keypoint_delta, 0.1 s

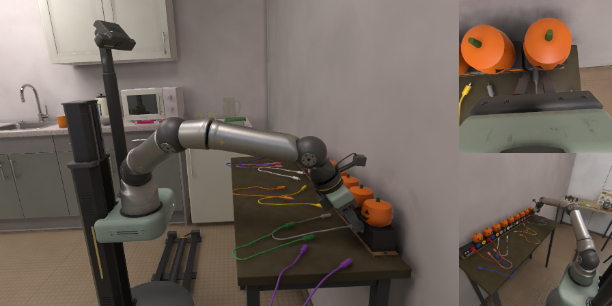R 297 366 629, 53 85 1, 1 0 -100, 25. Base. Camera 418, -1 26 97, 100 5 0

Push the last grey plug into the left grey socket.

R497496500 B500500500
